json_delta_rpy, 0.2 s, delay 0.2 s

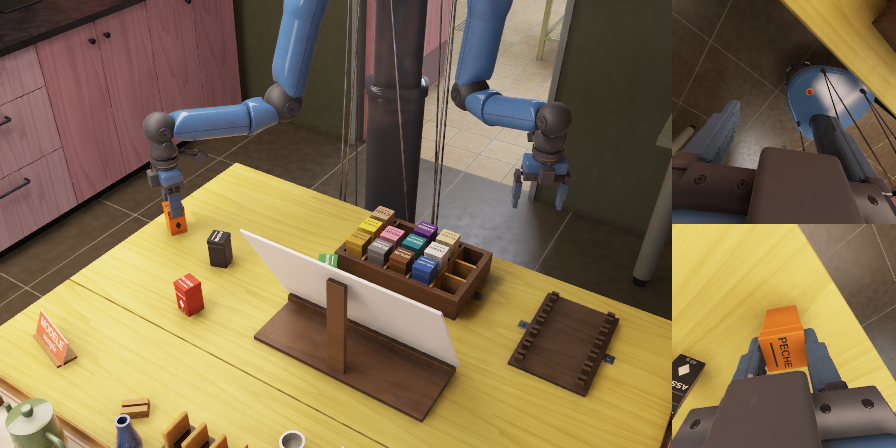R 307 -553 74, 0 0 -100, -85 -53 0, 44. L 300 340 127, 0 0 -100, 0 -100 0, 94. Base. Camera 1692 -43 1074, -80 -6 -60, -7 100 0

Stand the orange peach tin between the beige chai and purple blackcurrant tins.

{"right": {"position": {"x": 0.0, "y": 0.4, "z": 4.8}, "rotation": {"roll": 0.0, "pitch": 0.0, "yaw": 0.5}, "grip": 0.44}}
